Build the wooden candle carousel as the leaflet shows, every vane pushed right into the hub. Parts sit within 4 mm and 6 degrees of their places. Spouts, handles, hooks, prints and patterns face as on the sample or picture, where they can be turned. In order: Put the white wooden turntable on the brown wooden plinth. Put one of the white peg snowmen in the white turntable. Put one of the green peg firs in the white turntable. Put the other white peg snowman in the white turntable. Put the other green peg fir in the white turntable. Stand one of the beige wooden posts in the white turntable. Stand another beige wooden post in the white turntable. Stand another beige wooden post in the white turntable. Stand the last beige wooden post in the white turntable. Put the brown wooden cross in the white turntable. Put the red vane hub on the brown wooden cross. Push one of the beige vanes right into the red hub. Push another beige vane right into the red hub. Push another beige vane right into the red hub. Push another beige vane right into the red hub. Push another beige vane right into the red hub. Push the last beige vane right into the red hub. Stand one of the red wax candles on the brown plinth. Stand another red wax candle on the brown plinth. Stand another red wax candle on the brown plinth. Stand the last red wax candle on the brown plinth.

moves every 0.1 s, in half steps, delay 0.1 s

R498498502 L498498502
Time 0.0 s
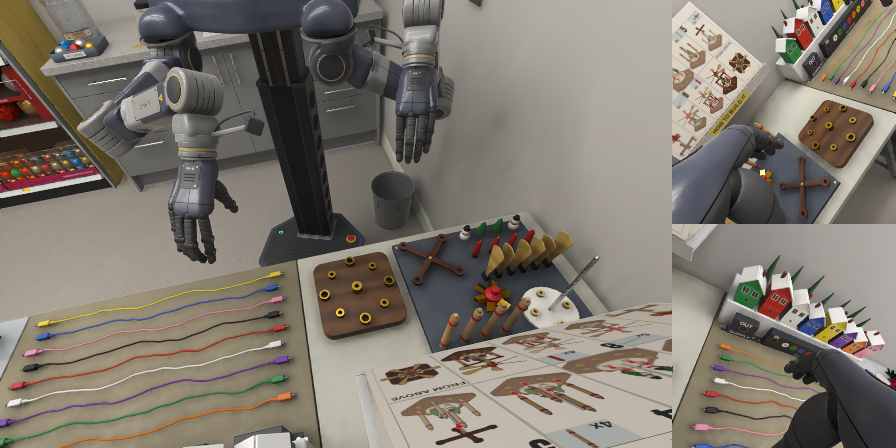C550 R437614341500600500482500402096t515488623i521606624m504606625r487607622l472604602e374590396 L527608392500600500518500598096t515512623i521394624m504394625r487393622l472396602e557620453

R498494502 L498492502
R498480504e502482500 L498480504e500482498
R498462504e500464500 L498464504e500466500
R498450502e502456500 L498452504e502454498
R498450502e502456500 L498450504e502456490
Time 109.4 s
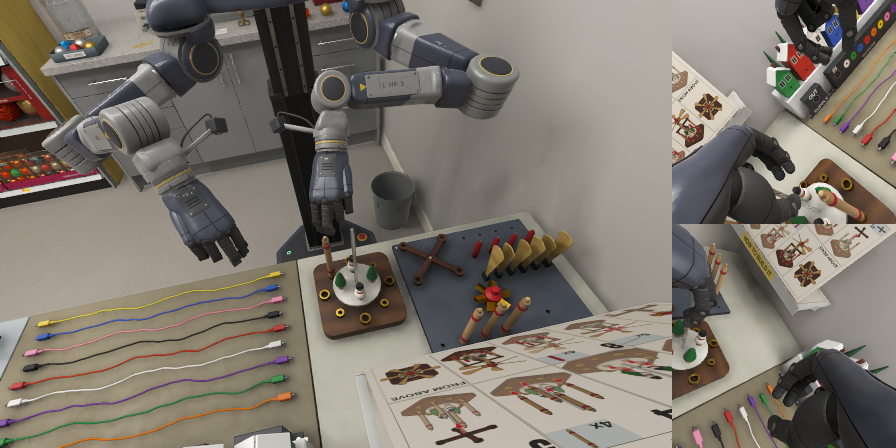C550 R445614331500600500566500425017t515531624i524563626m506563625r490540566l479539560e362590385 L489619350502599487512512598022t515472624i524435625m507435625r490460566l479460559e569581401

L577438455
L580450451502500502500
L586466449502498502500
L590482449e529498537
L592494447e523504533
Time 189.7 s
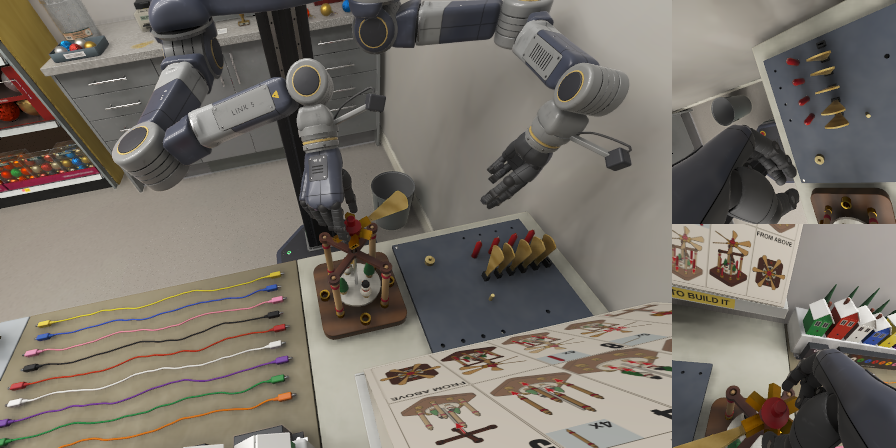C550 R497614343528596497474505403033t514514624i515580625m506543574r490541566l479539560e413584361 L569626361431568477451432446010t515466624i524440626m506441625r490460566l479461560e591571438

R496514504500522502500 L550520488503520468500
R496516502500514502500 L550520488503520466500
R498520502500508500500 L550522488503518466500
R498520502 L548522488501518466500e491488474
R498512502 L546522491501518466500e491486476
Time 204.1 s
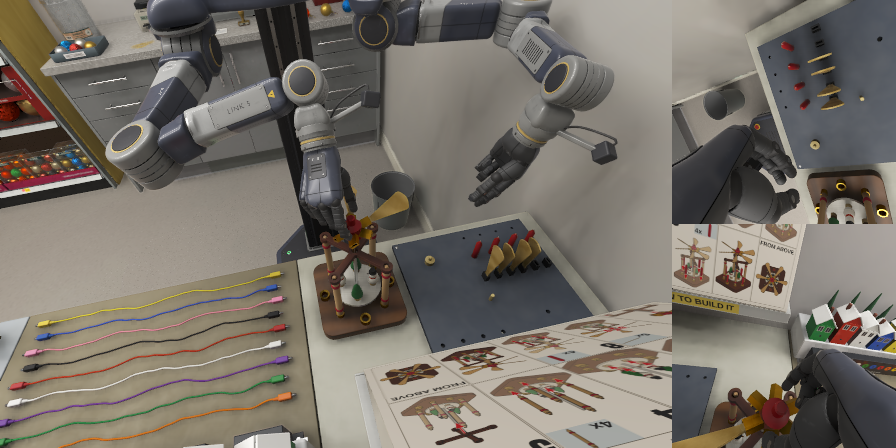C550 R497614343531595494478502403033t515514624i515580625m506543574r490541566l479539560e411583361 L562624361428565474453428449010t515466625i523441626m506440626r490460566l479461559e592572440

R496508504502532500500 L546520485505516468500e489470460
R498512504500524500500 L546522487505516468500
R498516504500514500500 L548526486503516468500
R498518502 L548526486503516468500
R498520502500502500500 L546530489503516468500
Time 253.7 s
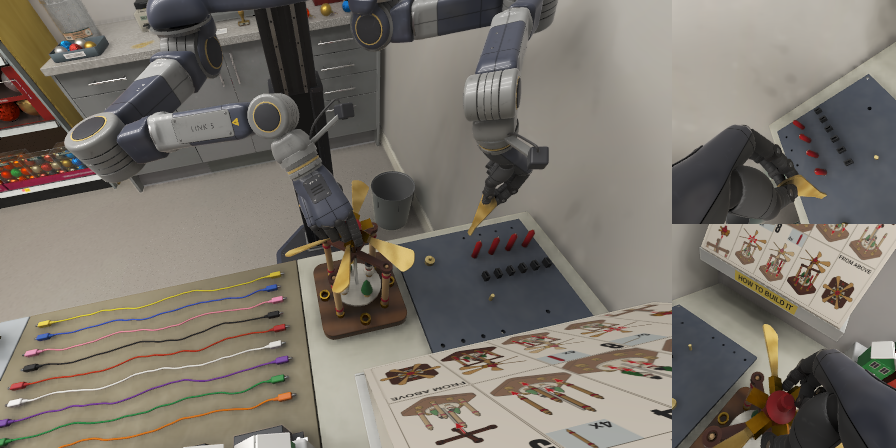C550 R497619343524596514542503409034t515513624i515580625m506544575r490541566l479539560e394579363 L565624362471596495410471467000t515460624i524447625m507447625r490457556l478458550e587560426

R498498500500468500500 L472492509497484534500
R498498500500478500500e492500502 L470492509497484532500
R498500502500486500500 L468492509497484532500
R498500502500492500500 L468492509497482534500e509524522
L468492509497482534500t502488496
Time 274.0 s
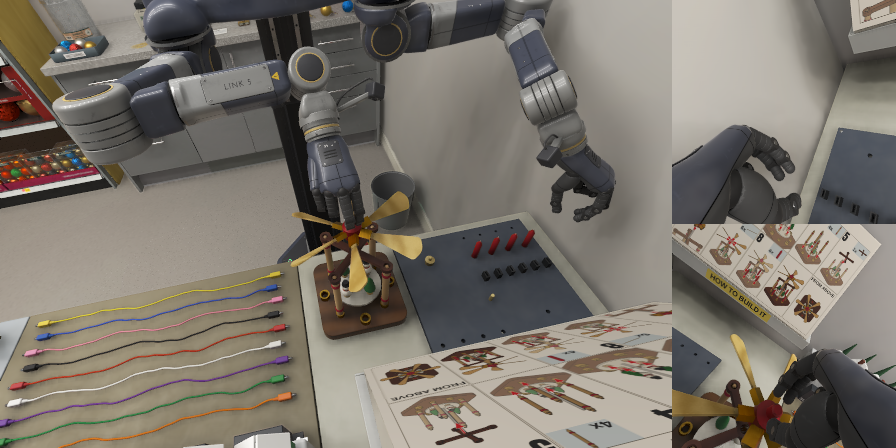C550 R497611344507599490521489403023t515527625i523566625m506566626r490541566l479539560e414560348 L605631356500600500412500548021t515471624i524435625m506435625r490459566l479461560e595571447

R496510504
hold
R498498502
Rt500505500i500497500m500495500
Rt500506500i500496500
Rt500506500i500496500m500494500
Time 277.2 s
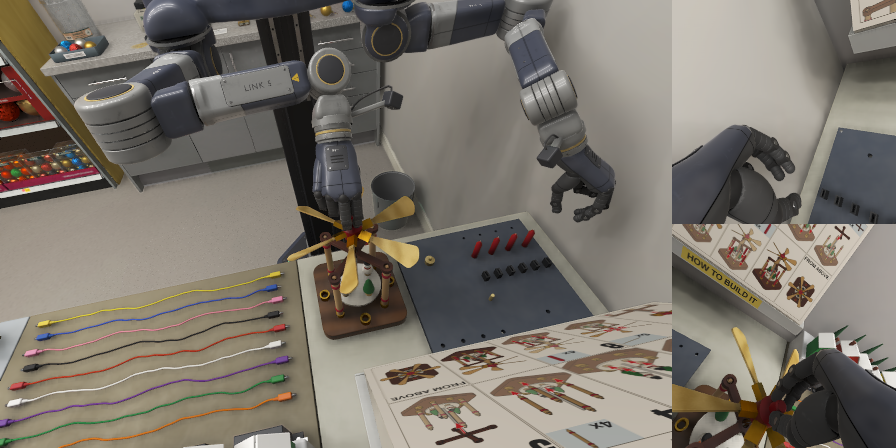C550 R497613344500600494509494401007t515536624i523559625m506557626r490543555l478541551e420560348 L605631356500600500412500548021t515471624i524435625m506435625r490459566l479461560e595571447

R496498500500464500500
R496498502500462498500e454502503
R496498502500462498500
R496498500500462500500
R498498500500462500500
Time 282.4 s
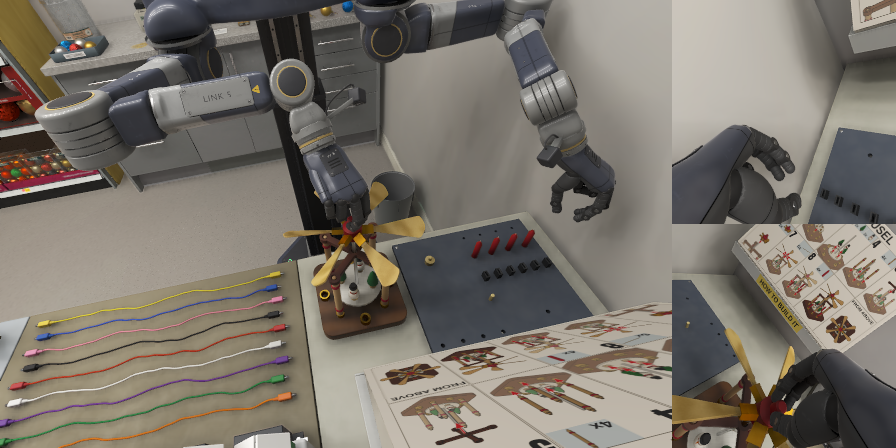C550 R497613343500600494553495415007t514536624i523558625m506557626r489544555l478542551e406562349 L605631356500600500412500548021t515471624i524435625m506435625r490459566l479461560e595572447

R496498502e502492500
R496498502500498500500t503516495i499491497m500493497
R498498502500494500500t502513496i499493498m500494498
R498498502500486500500
R496498502500480500500i498492497
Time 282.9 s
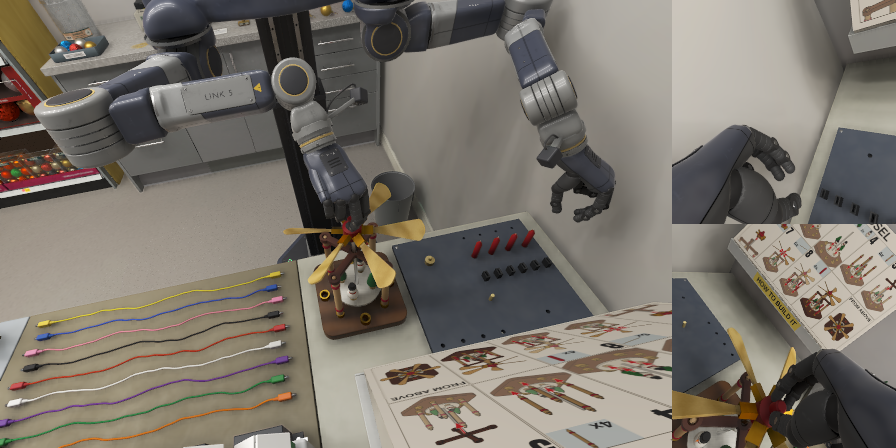C550 R497613343500600494554495416007t515536624i524559625m506557626r489544555l478542551e405561349 L605631356500600500412500548021t515471624i524435625m506435625r490459566l479461560e595571447

R496498502500474500500
R496498500500470500500
R498498500500472500500
R498498500500476500500e478504505
R498498502500484498500
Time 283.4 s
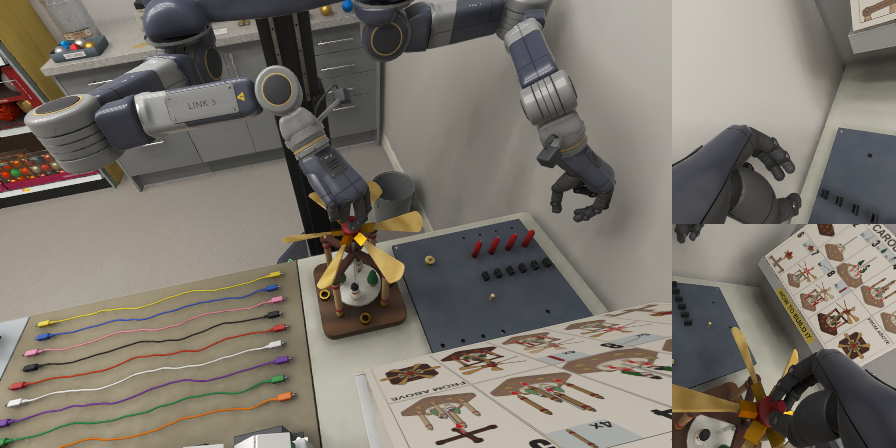C550 R497613343501600495573496432007t515536625i524559625m506557626r489544555l478542551e398563350 L605631356500600500412500548021t515471624i524435625m506435625r490459566l479461560e595571447

R496498502500490500500
hold
hold
R498498502500500498500
hold
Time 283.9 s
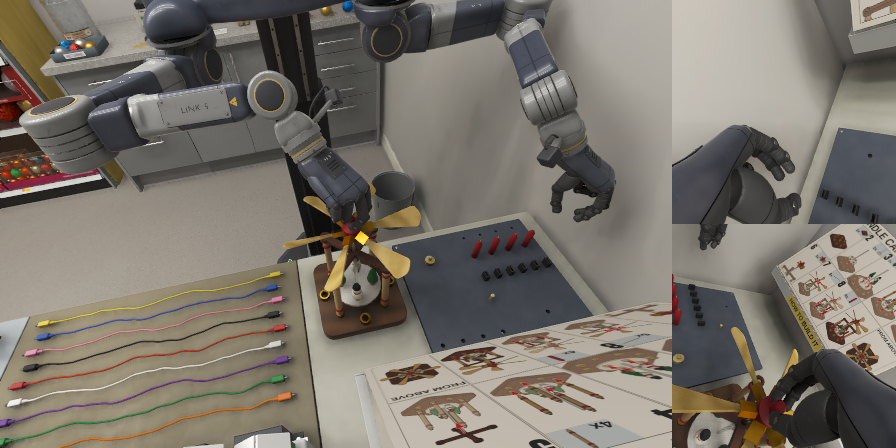C550 R497613343501600495577496437007t515536625i524559625m506557626r489544555l478542551e397564351 L605631356500600500412500548021t515471624i524435625m506435625r490459566l479461560e595571447

hold
R498502502
R498504504500500502500
R498504504500504502500
R498504502500510502500t501515495i498491497m500494497
R496504502500520500500t501517494i498490496m500493497
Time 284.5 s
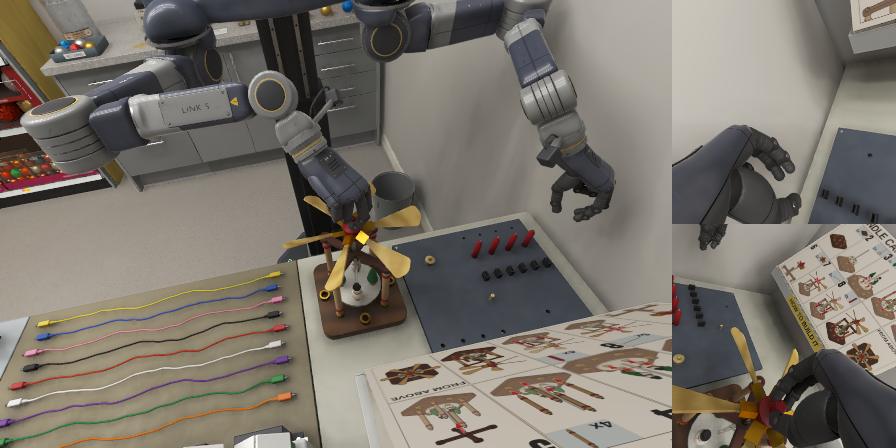C550 R497613343501600495576496435007t515536625i524558625m506557626r489544555l478542551e398564350 L605631356500600500412500548021t515471624i524435625m506435625r490459566l479461560e595572447

R496504502500528500500t502519493i498489496m500492496
R498502502500530500500
R498502502500530502500e534486495
R496504502500524502500
R496502504500514500500
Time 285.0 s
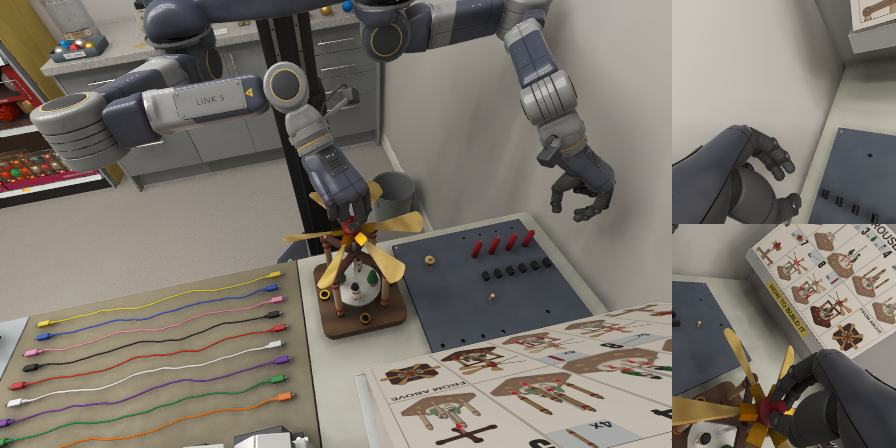C550 R497613343499600495558496419006t514536624i524558625m507557626r489544555l478542551e405561349 L605631356500600500412500548021t515471624i524435625m506435625r490459566l479461560e595571447

R496500502500508500500
R498498502500502500500
R498498502500496500500t503516495i498491497m499493497
R498498502500492500500t503513496i498493497m500494498
R496498502500484500500i498492497
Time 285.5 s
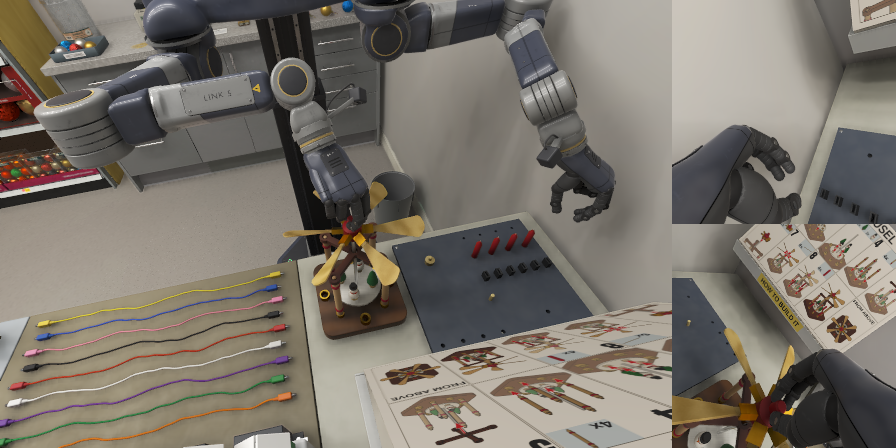C550 R497613344499600495556496417007t515536625i524558625m506557626r489544555l478542551e405561349 L605631356500600500412500548021t515471624i524435625m506435625r490459566l479461560e595571447

R496498502500478500500
R496498502500476500500
R498498502500476500500e480502505
R498498500500480500500
R498498500500488498500
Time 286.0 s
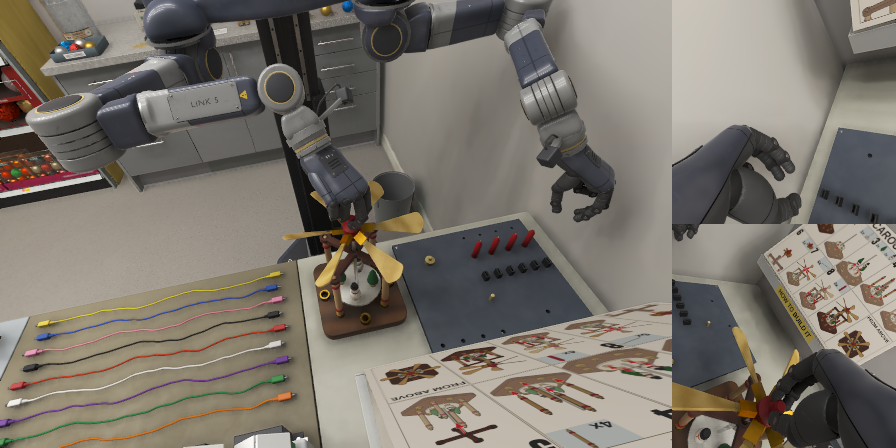C550 R497613344500600495570496429007t516536625i524559625m507556626r489544555l478542551e400563350 L605631356500600500412500548021t515471624i524435625m506435625r490459566l479461560e595572447

hold
R496498502498498500500
hold
R498498502500500500500
hold
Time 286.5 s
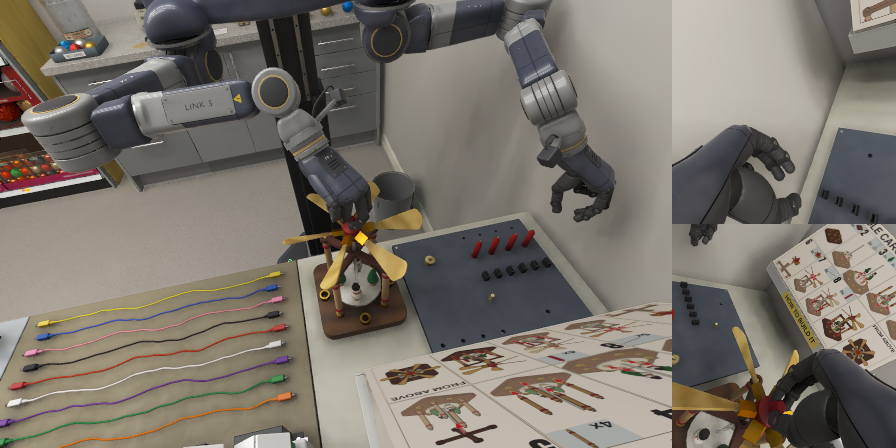C550 R497613343500600494574496433007t516536625i524559625m507556626r489544555l478542551e399563350 L605631356500600500412500548021t515471624i524435625m506435625r490459566l479461560e595572447

R498502502
R496504502
R496504502500504502500
R496504502500510502500t501515495
R498504502500520500500t501517494i498490496m499494497
R498504502500528500500t501519493i498489496m499493496
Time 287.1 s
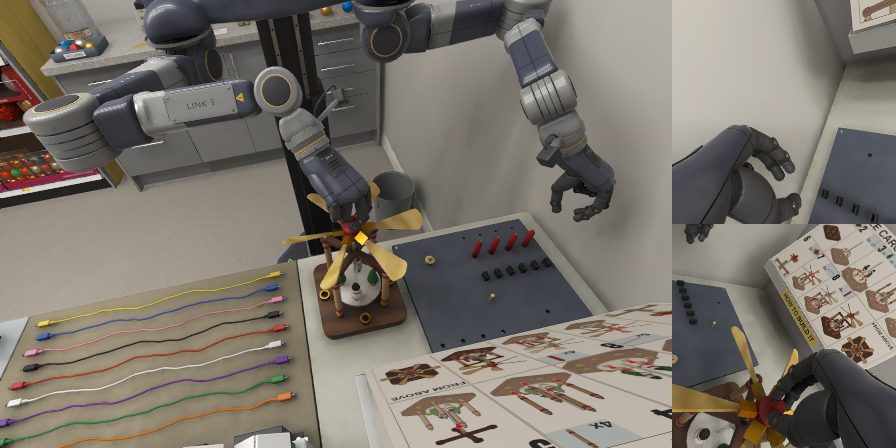C550 R497613343500600494572496431007t516536625i524558625m507556626r489544555l478542551e400563350 L605631356500600500412500548021t515471624i524435625m506435625r490459566l479461560e595572447

R498504504500530500500
R496502502500530500500m500492496e528490495
R496502502500524500500t504518493
R496502502500516500500
R496500502t504516494i497491496m499492497
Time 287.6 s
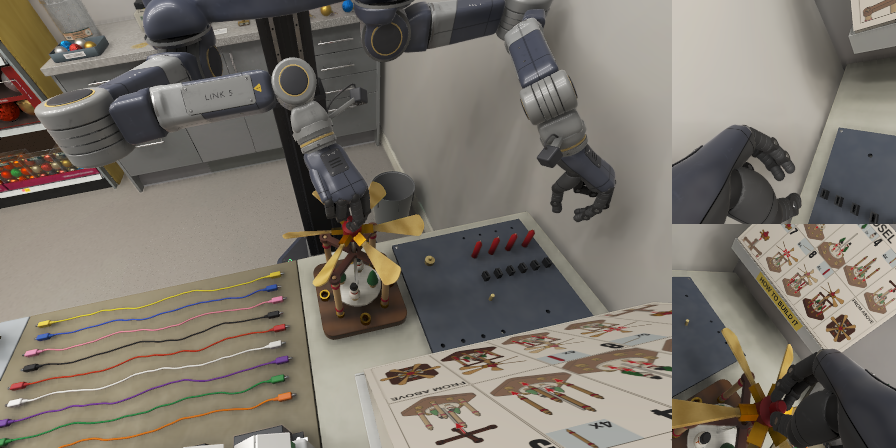C550 R497613344499600494551496414006t514536624i524558625m507557626r489544555l478542551e407561349 L605631356500600500412500548021t515471624i524435625m506435625r490459566l479461560e595571447

R498498502t504518494i497490496
R498498502500496502500
R498498502500490500500t503513496i498492497m500495498
R496498500500480500500
R496498500500472500500e472504505
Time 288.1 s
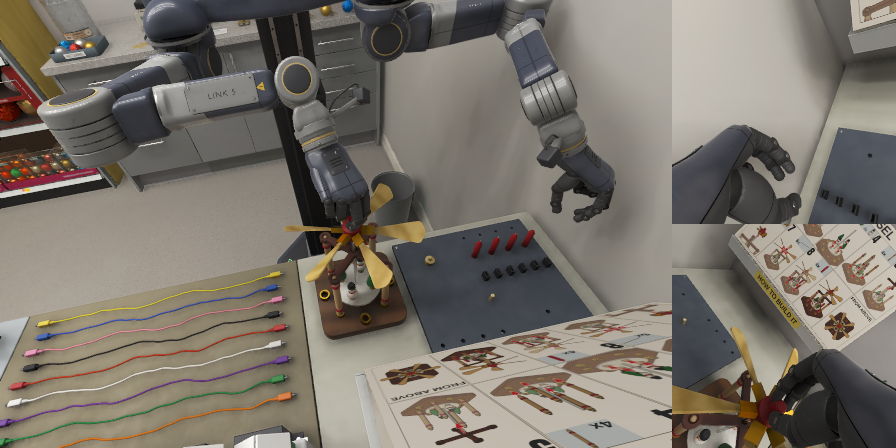C550 R497613344499600495555496416007t516536625i523559625m506556626r489544555l478542551e405561349 L605631356500600500412500548021t515471624i524435625m506435625r490459566l479461560e595571447

R496498500500468498500t501513496
R496498502500468498500
R498498502500476500500
R498498502500486500500
R498498502500494500500
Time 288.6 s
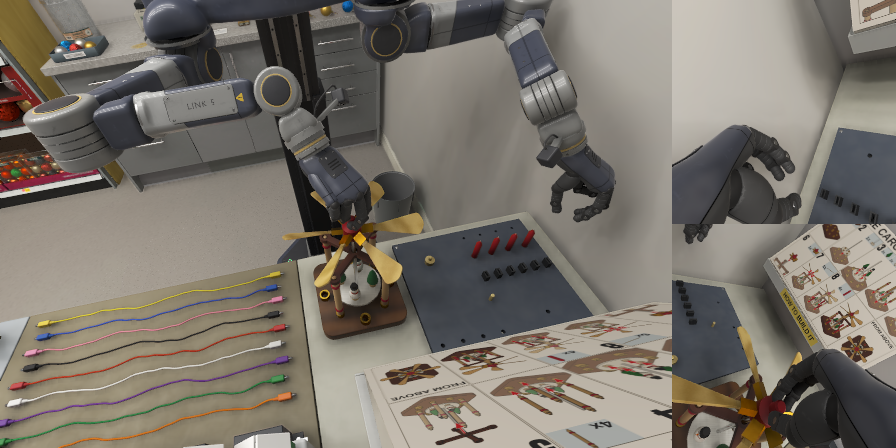C550 R497613343500600494573496432007t516535625i523559625m506556626r489544555l478542551e399563350 L605631356500600500412500548021t515471624i524435625m506435625r490459566l479461560e595571447

hold
hold
hold
R498498500500496500500
R498498500500492500500t499513495m500496498
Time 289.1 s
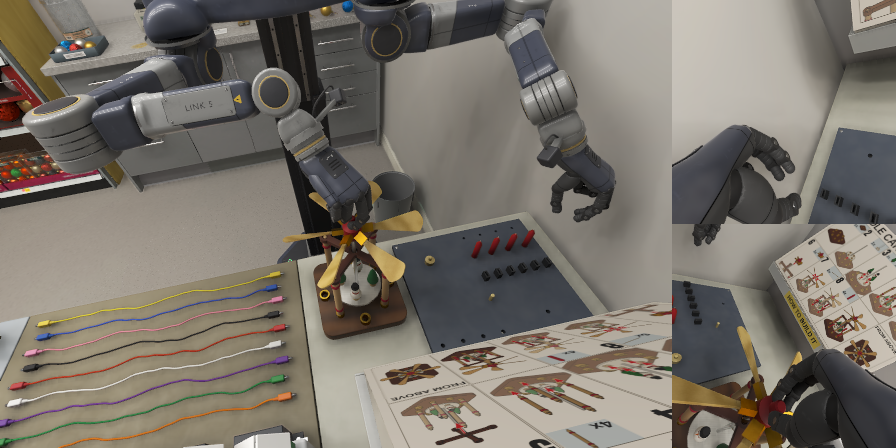C550 R497613343500600495575497434007t516535625i523559625m506556626r489544555l478542551e399564350 L605631356500600500412500548021t515471624i524435625m506435625r490459566l479461560e595571447

R496498502500488500500
R498498502500486498500e486502502
R498498500500488498500
R496498500500490500500
hold
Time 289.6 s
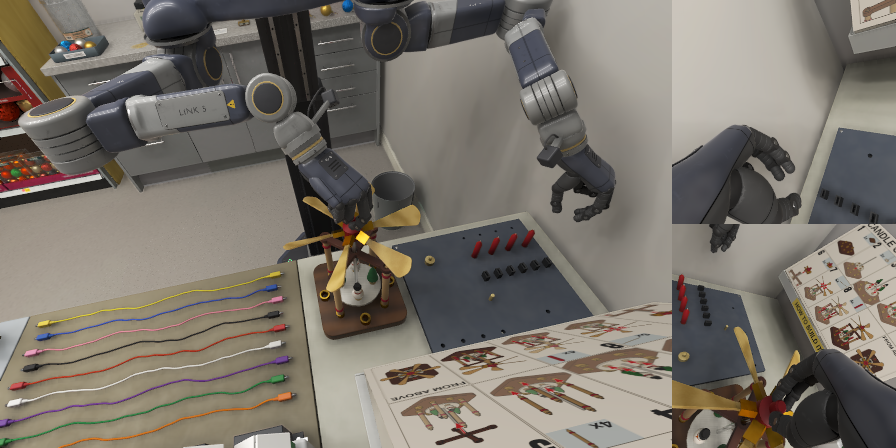C550 R497613343500600495582496443007t515536624i523559625m506556626r489544555l478542551e396564351 L605631356500600500412500548021t515471624i524435625m506435625r490459566l479461560e595571447

hold
hold
R498498504500502500500
R500498504500506500500
R500498504500508500500
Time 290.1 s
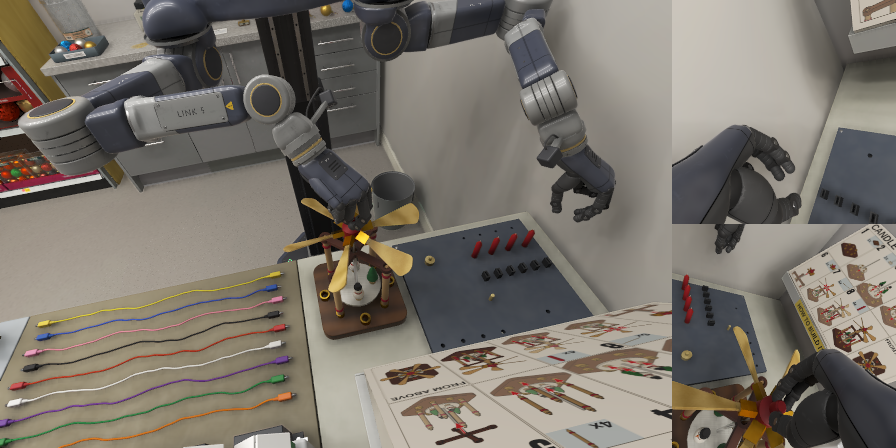C550 R497613343500600495582497443007t515536624i523559625m506556626r489544555l478542551e397564351 L605631356500600500412500548021t515471624i524435625m506435625r490459566l479461560e595571447

R498498504500506502500
hold
hold
L486502500498504502500
L472510499496510504500
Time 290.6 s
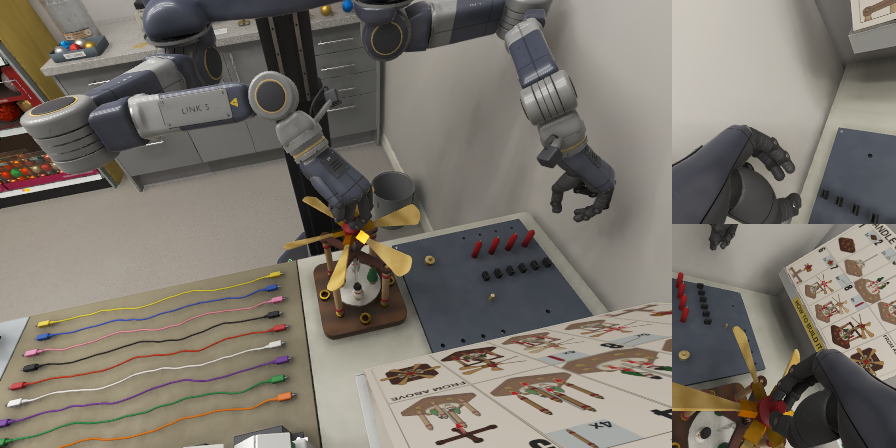C550 R497613344499600495580498440007t515536624i523559625m506556626r489544555l478542551e398564350 L604631356500600500413500549021t515471624i524435625m506435625r490459566l479461560e595571447

L452518500492518506500
L432528498488524508500
L418532497486530510500e495534518
L412536495486532510500e495534518
L410536495486534512500e493538516
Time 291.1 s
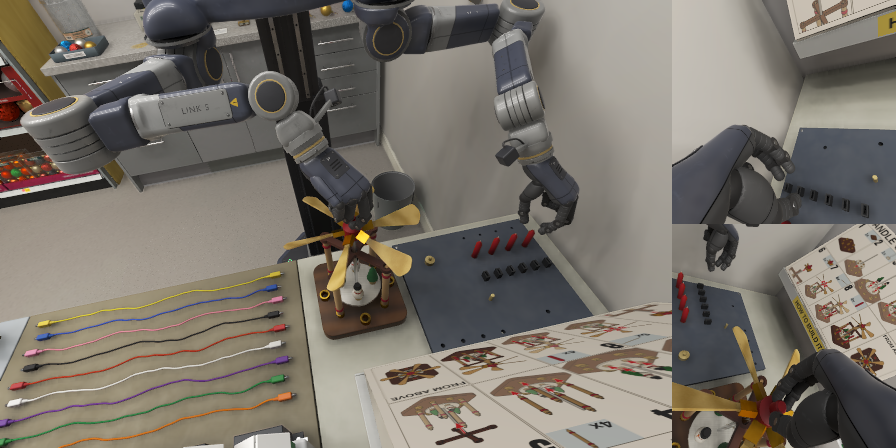C550 R497613344499600495580498440007t515535624i523559625m506556626r489544555l478542551e398564350 L585639354491599491427499568021t515471624i524435625m506435625r490459566l479461560e594580453

L410536495486534512500e491544516
L410536495486534512500e490542512
L412536495486532512500e490540506
L412538495486532512500e490538502
L412538495486532512500
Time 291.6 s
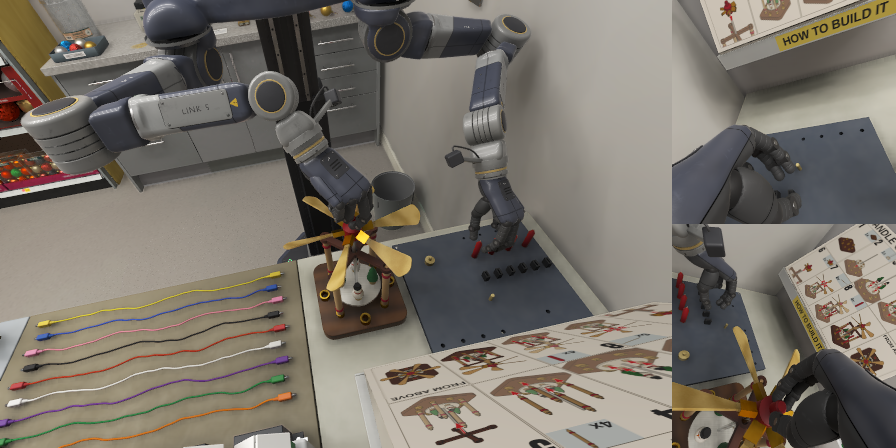C550 R497613344499600495580498440007t515535624i523559625m506556626r489544555l478542551e398564350 L561650352475596484452502588021t515471624i524435625m506435625r490459566l479461560e592591456

L410536493484534513500
L412536493484534513500
L412538493486532510500e495526476
L412538493486532510500
L412536493486532512500
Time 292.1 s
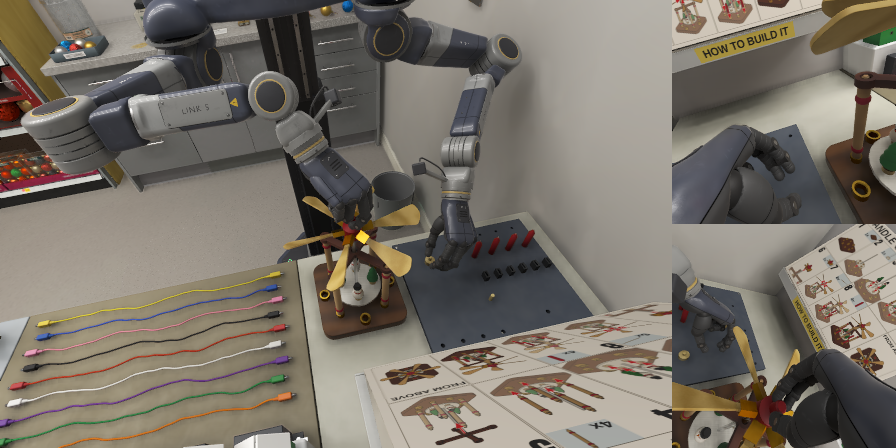C550 R497613344499600495580498440007t515536624i523559625m506556626r489544555l478542551e398564350 L536660349460590482481511598021t515471624i524435625m506435625r490459566l479461560e589599451

L416532493488530512500
L428526494490522508500
L442520496494514504500
L456512497
L466508497498502500500
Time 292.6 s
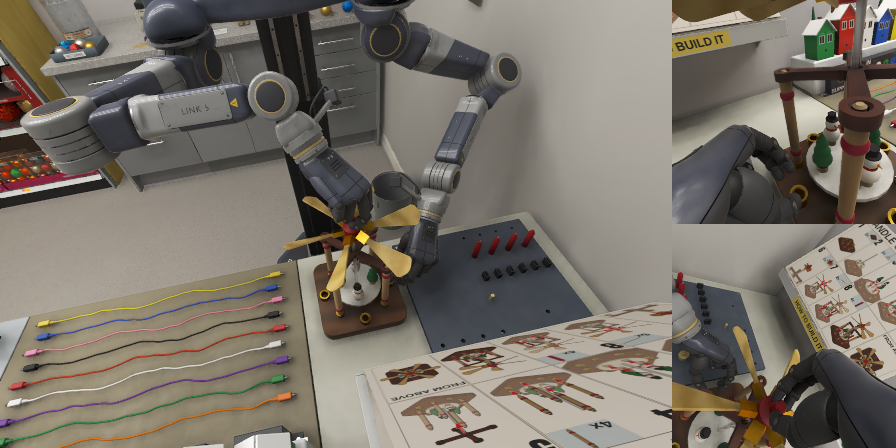C550 R497613344499600495580498440007t515536624i523559625m506556626r489544555l478542551e398564350 L518667348451586484498517599021t515471624i524435625m506435625r490459566l479461560e587606443

L480504499
hold
hold
Rt499513496i499492497
hold
L498502502
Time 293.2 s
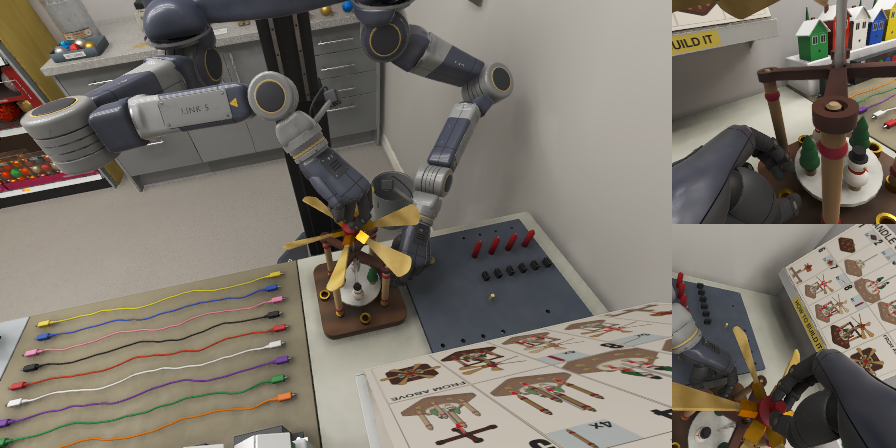C550 R497613344499600495580498440007t515536624i523559625m506556626r489544555l478542551e398564350 L516668347451585484498518598021t515471624i524435625m506435625r490459566l479461560e585610443

L496504502
L494506502
L494506502
L496506502
L498504502
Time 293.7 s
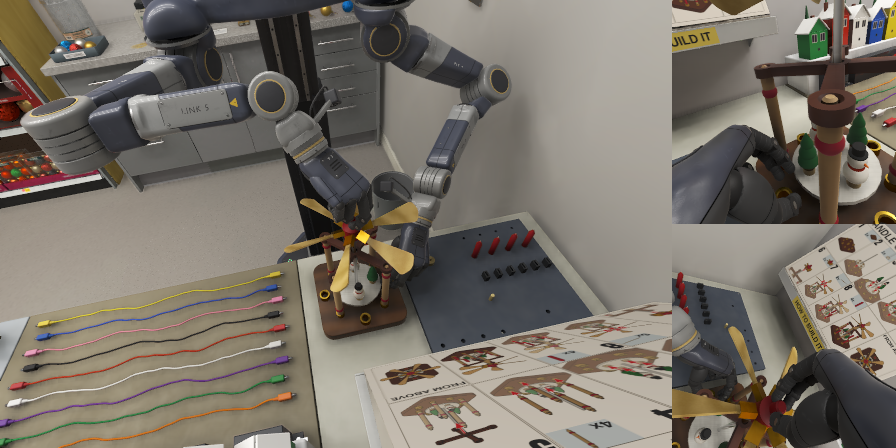C550 R497613344499600495580498440007t514535624i523558625m506557626r489544555l478542551e398564350 L515669347451585484498518598021t515471624i524435625m506435625r490459566l479461560e584611443

R498498502500502500500
R498498502500504500500 L498502506
R498498500500506500500 L498502508
R498498500498506500500t501513496 L496502508i500501500
R498498502498506500500 L496500508
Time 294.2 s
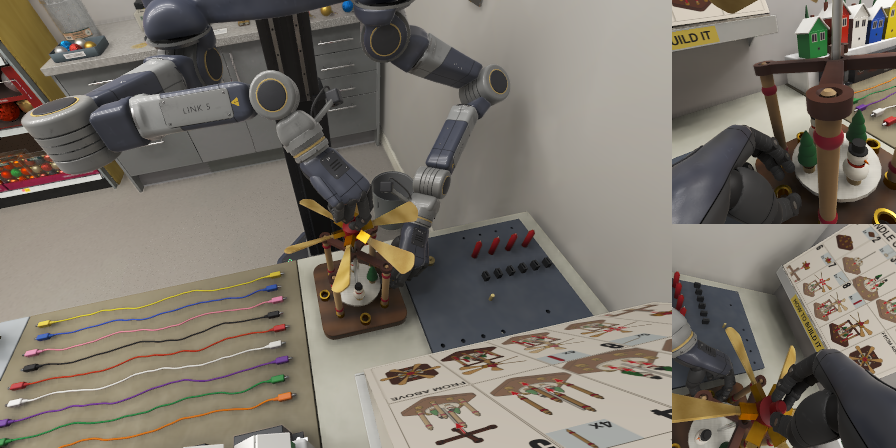C550 R497613343499600495579498438007t514536624i523558625m506557626r489544555l478542551e398564350 L515669348450585483498518598022t515471624i524434625m506435625r490459566l479461560e584611444

R498498502500506500500 L496500510
R498498502500506500500
R498498500500504500500 L496502506i500502500
R498498500500502500500t503513496m500494497
hold
